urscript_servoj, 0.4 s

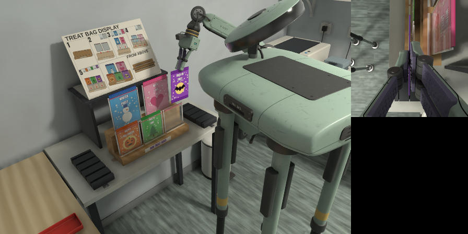R joints 66 115 -55 98 -33 99 -48, 586 44 364, -10 47 -88, 98 22 0, 1. Torso joints 610. Base. Camera -517 619 862, 77 -37 -53, -46 -88 -6
servoj([1.1601, 2.0022, -0.9623, 1.7082, -0.5828, 1.7274, -0.8303])
rq_move(252)
set_torso([0.610])
set_base([0.000, 0.000, 0.0000])

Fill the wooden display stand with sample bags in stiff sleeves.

servoj([1.0275, 1.9494, -0.9402, 1.7499, -0.6800, 1.6998, -0.6924])
rq_move(255)
set_torso([0.609])
